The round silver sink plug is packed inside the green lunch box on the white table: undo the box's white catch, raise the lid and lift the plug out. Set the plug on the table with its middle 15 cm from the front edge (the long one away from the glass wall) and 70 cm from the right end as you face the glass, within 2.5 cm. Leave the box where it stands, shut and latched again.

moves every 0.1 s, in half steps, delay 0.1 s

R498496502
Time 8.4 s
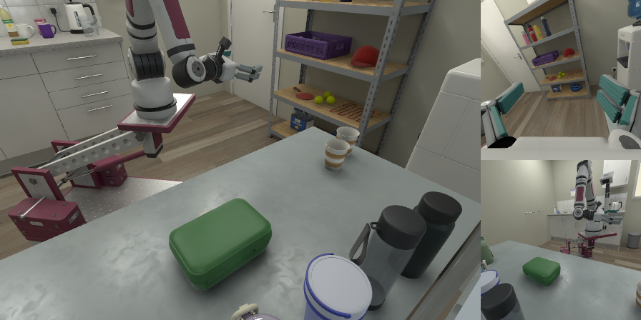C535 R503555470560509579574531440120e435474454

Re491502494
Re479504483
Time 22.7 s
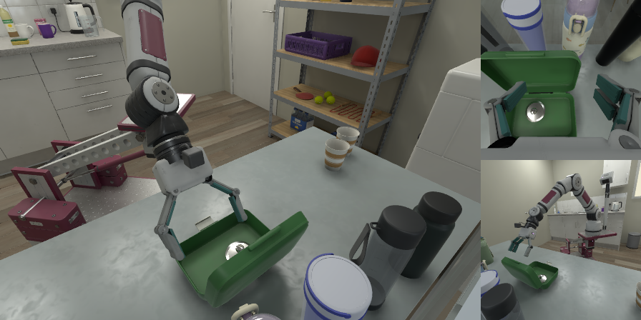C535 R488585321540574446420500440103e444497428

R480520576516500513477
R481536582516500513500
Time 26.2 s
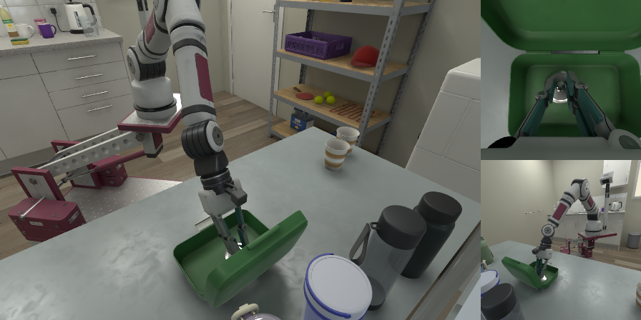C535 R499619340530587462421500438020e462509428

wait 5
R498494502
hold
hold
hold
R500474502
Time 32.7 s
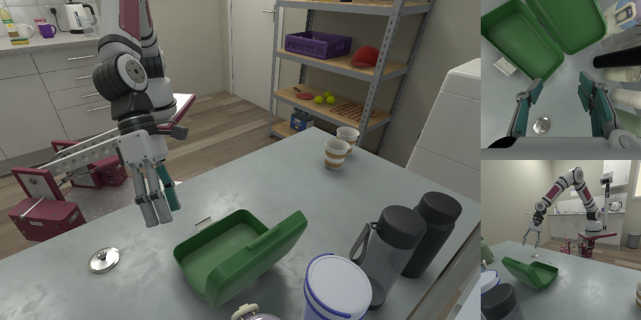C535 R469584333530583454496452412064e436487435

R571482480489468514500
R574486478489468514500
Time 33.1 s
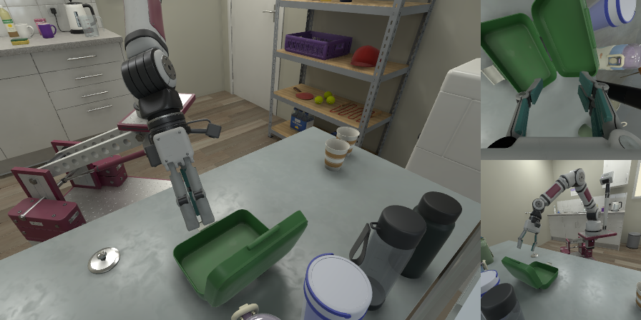C535 R485582328532583455523447418064e444492432

R576488479489466514500
R573488480489468512500
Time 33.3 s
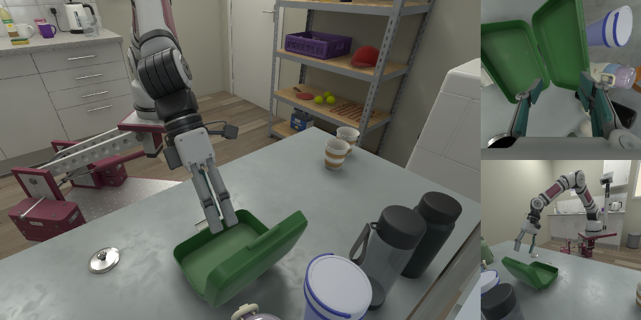C535 R494581326533583456536446424064e448496430

R563490482490474510500
R548490485492478509500
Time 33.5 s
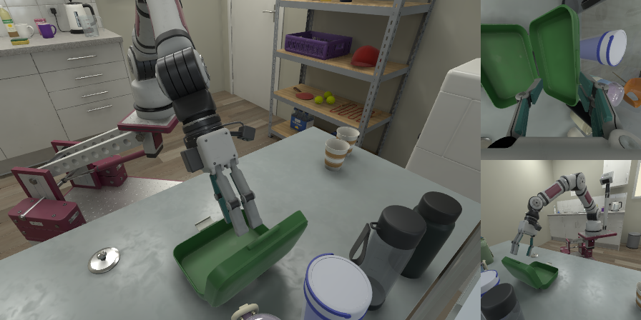C535 R501580324534583456546445431064e451500428

R526492493495488505500
R506494499
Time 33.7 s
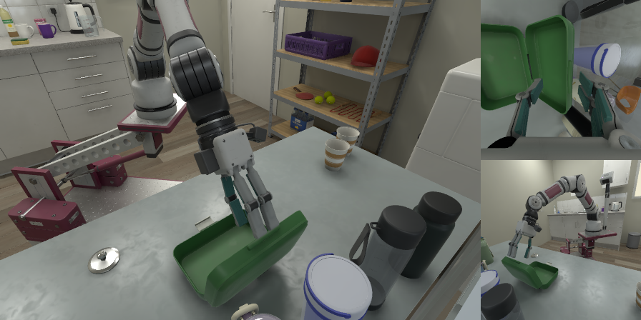C535 R504580323534583457551445434064e453502427

hold
hold
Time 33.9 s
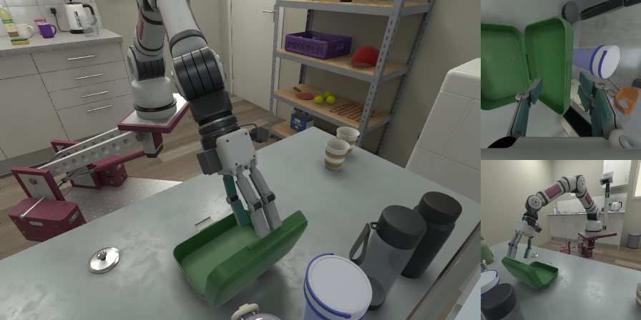C535 R505580323534583456551445434064e453502427

hold
R504514491
R512536482498500498500
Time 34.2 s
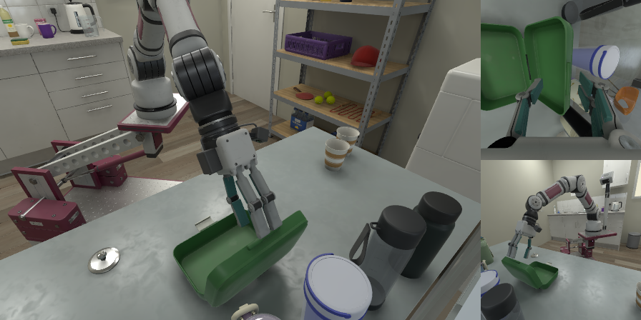C535 R505580322534583456551444435064e453504426

R517552475
R520552471
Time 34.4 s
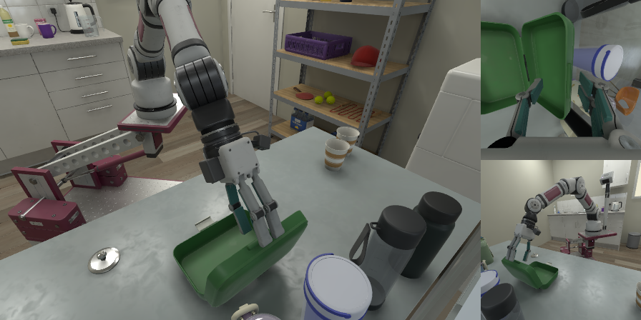C535 R507585320535583456551444435064e454509423

R520550473500500500500
R514540480
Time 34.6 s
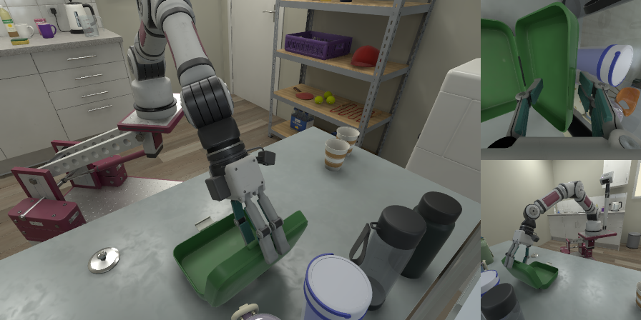C535 R509592316535583456551444435064e456516420

R500514498
R489490514
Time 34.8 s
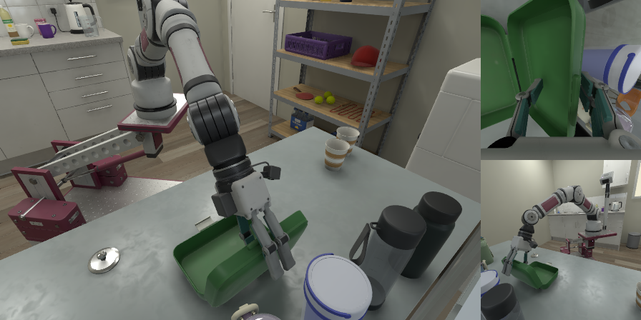C535 R511596314535583456551444434064e457518418

R480474527
R475472534
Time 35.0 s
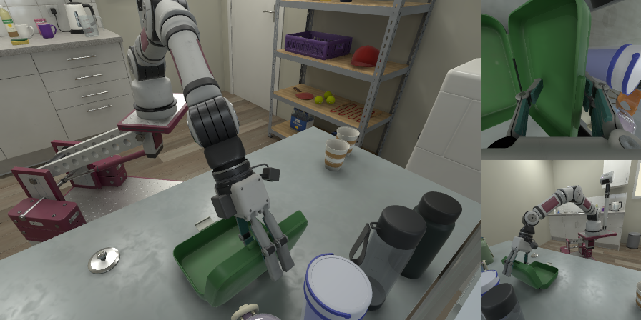C535 R509595316535583456551444435064e456514420

R470468539
R470470539500500500492
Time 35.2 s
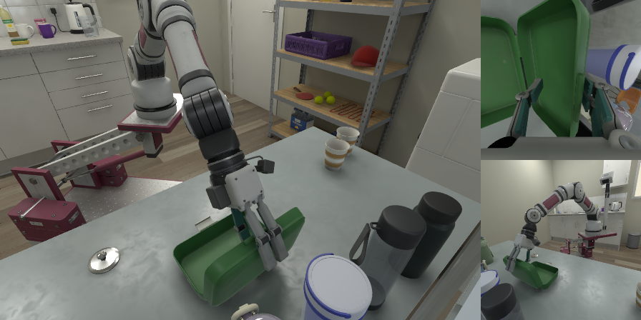C535 R507593319535583456551444435064e455511422

R472472537
R470474539502500500487
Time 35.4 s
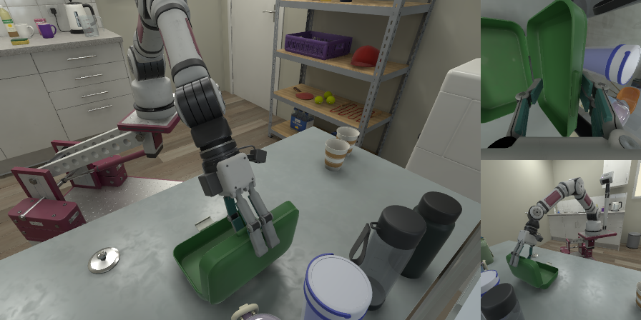C535 R503589324535582455551443435056e451502426

R469480541
R469490543500498500503
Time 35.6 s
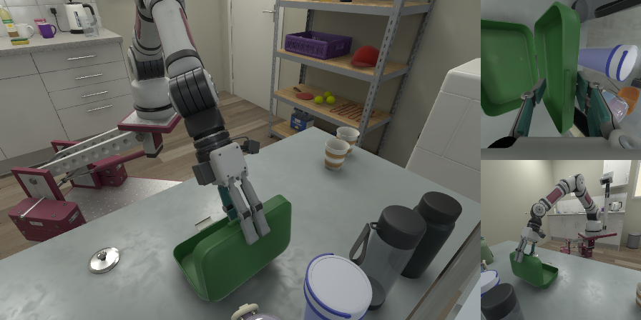C535 R500587328535583456550444435048e448497429

R467498542493498494500
R465504542488500489500
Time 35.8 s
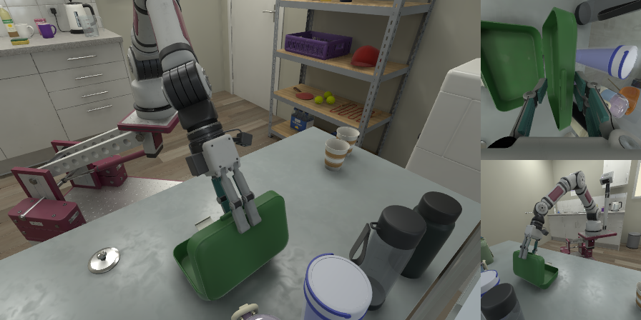C535 R497587333536582455551443436051e444493431

R464518544486500489500
R466532546487500491504
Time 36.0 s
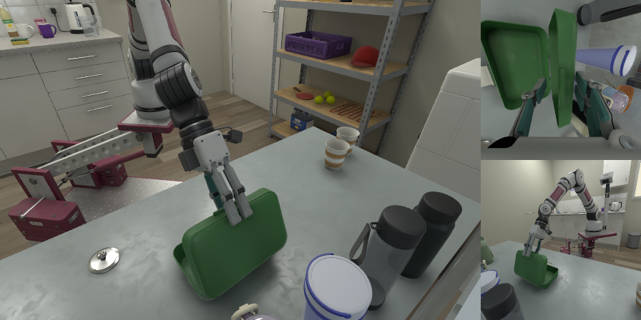C535 R493588337539578451548437439051e435490431

R464540548488500489500
R468542545486500489500e375532454
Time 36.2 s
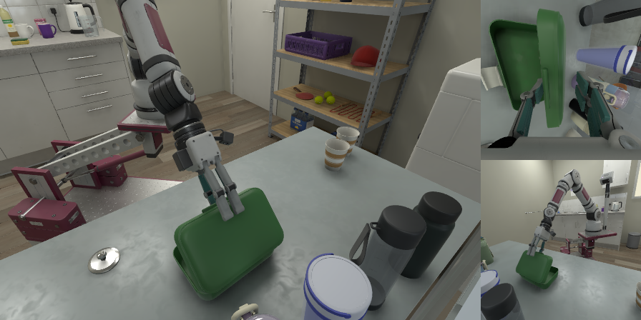C535 R489593342541574447546433442055e422491427

R472540537486500489504e391544455
R481540531490498490500
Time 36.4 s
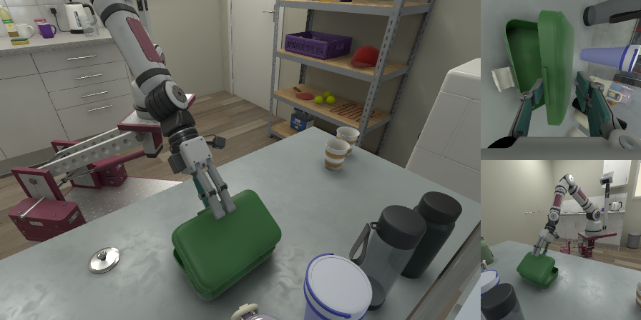C535 R485598347544569443543428446058e410495422

R485538521493498493504
R491538516495500495500
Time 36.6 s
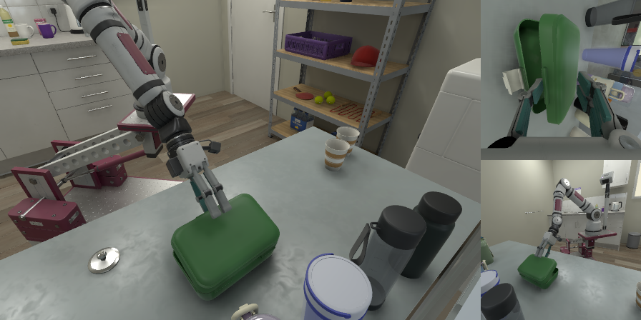C535 R484602349546567441541425448059e406498420

R494530511
R494522507500500498500
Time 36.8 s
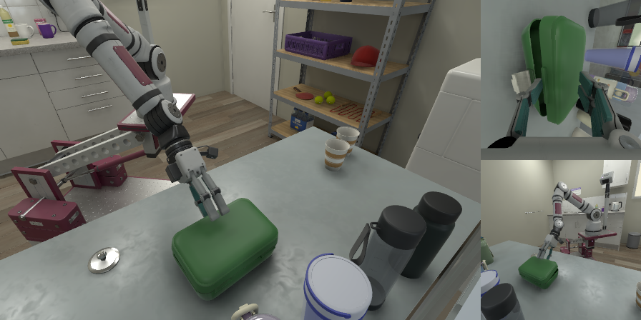C535 R483608351547564440540423450063e401504416

R492504511500500498510
R484484519
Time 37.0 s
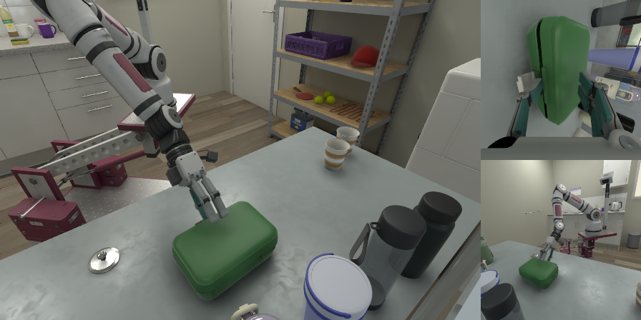C535 R482610351547564440539423449066e400506415

R478472528500500500513
R473476533
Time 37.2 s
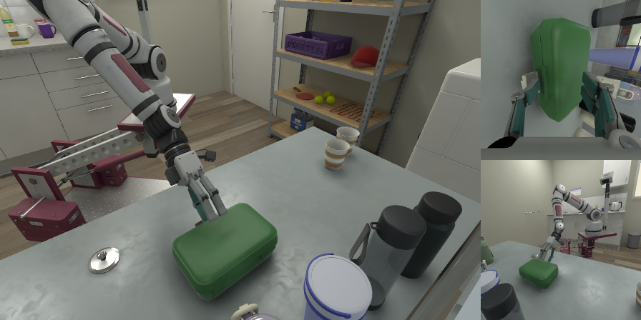C535 R480608354548564440539423450076e398503418

R477492532500498500506
R480512527
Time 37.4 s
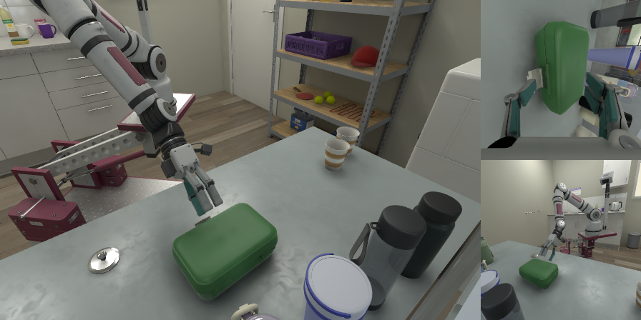C535 R477606357548564440539423449088e395501420

R486516520500500500500
hold
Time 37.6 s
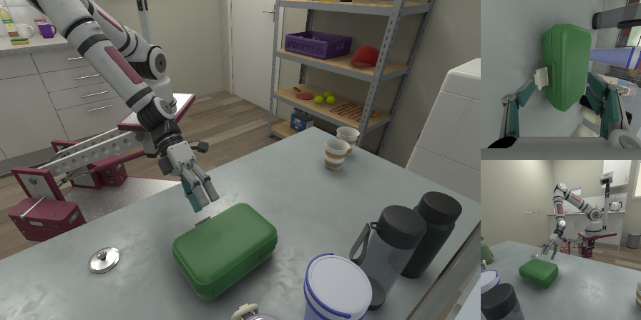C535 R475608360548564440540423450089e393503419

hold
hold
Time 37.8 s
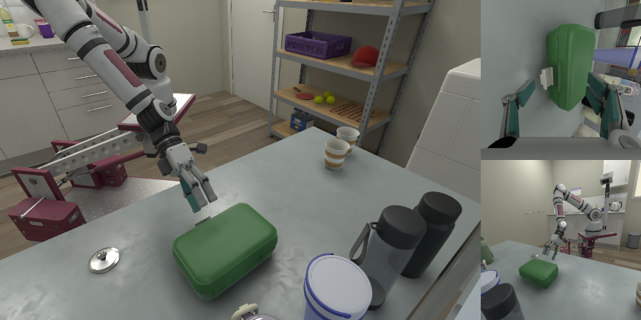C535 R475609360548564440539423450089e393503419

hold
hold
R504522489
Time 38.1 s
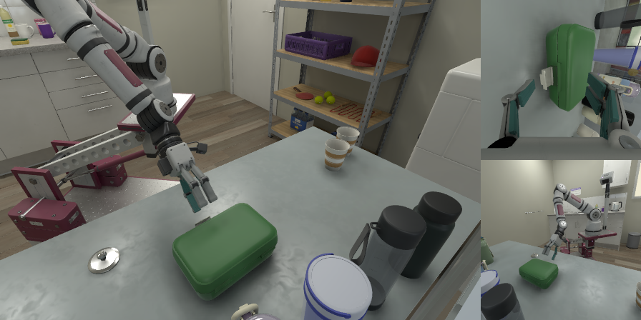C535 R475609360548564440539423450089e394503419

R510542473
R516534471
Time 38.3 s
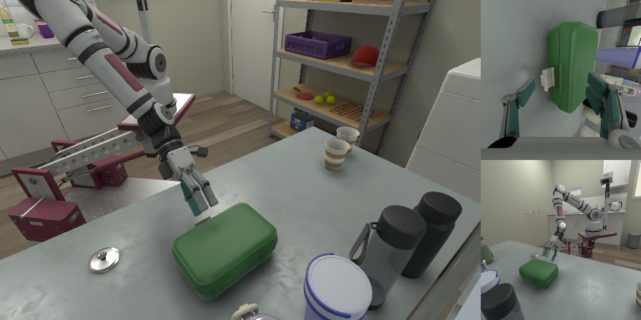C535 R476614357548564440540423450089e394508415

R517514475500502502490
R509496487503502505500
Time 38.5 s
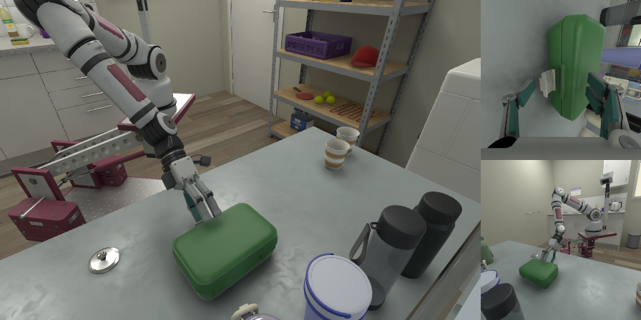C535 R478616354547564440540423449086e397510413

R500484502507500506479
R493482505511500508500
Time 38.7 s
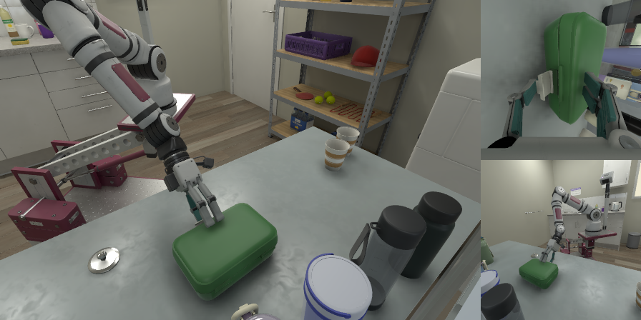C535 R478615354546567441541426447069e400507415

R497484504512500511487
R500486498514500511500
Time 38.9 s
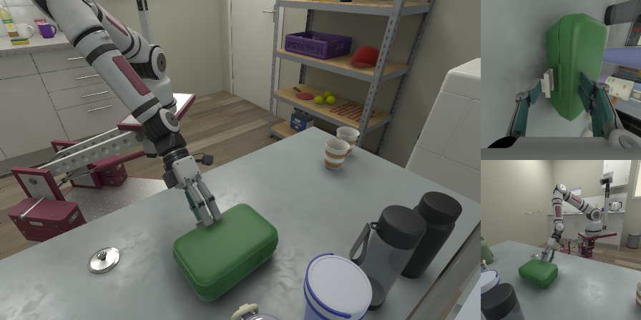C535 R478613354543571444544430444058e405502417

R503488495514500511500
R505490495
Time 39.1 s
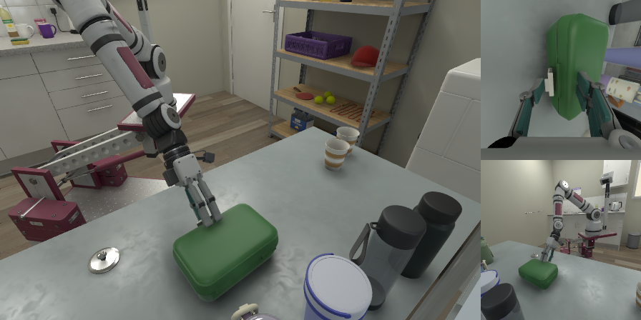C535 R479613353540576449547435440056e411498420

R502492498
hold
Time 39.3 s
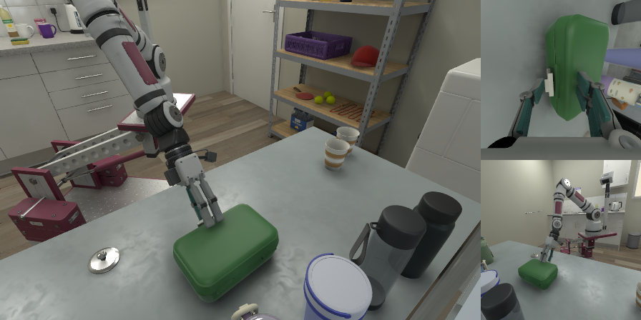C535 R479612353540576449547436440056e413498420

R498494500500500500490
hold
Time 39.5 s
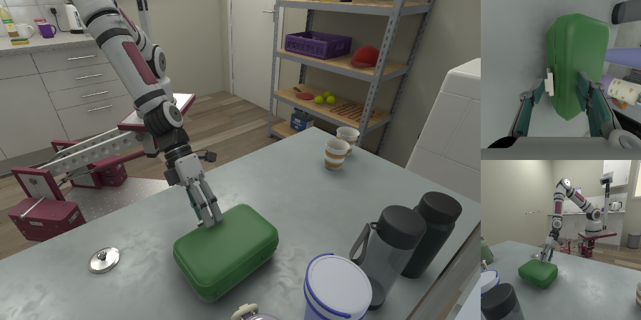C535 R479612353540577449547436440056e413497420

R500496502
hold
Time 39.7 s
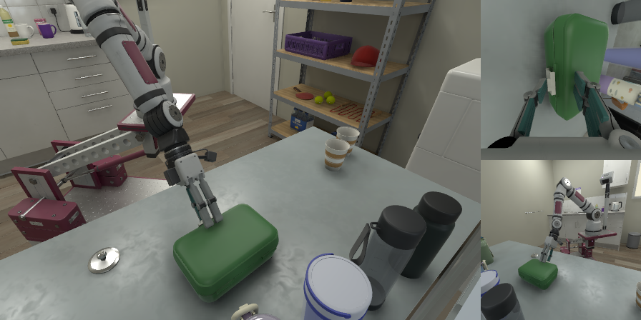C535 R479612353540576449547435440046e413497421

hold
hold
R498498502502500500489
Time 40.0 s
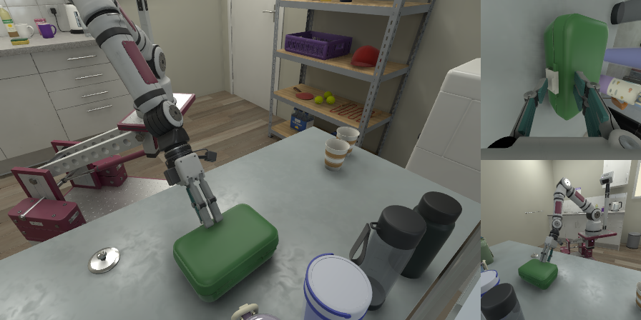C535 R479612353540576449547435440046e413497421

hold
hold
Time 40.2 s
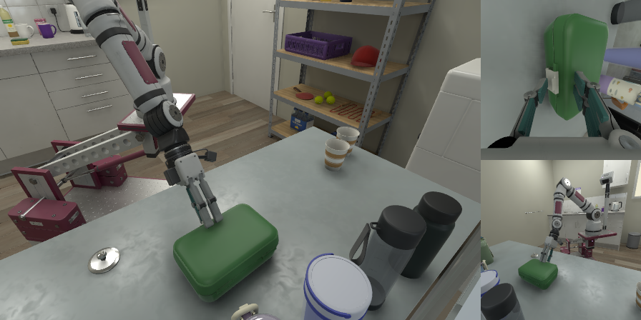C535 R479611353540576449547436440044e413497421

R497504505
hold
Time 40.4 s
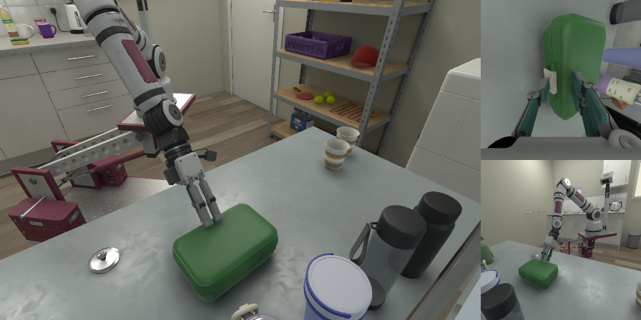C535 R479611352540576449547435440039e413497421

R497504504502500500496
R494504511
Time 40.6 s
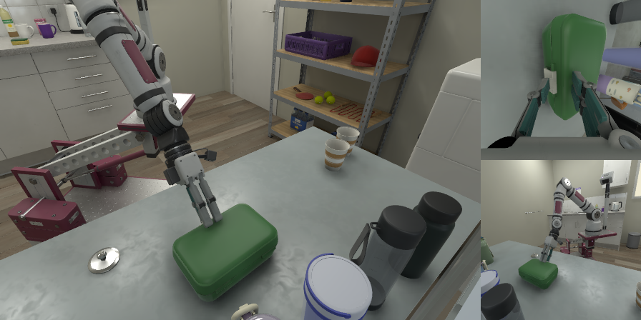C535 R479611353540576449547435440039e413497421

R488504520
R484504527
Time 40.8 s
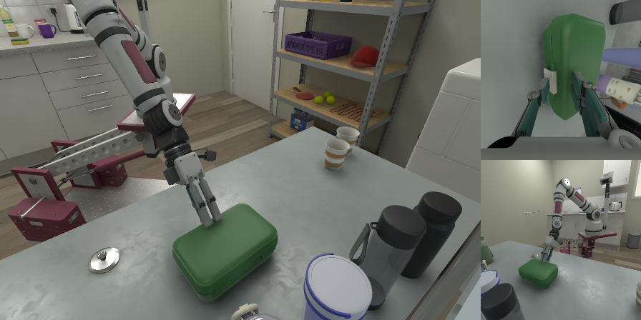C535 R479611353540576449547435440039e411497421

R482504529
R485502525
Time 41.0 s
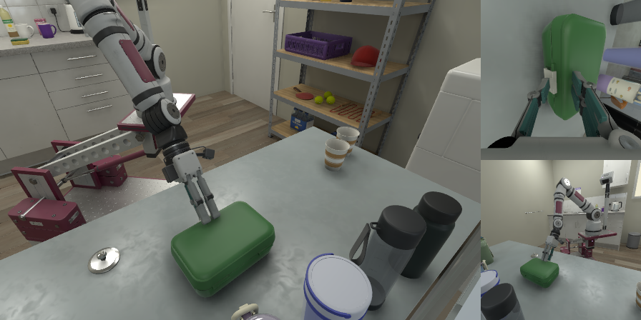C535 R477611356540576448547435440038e409496422

hold
hold
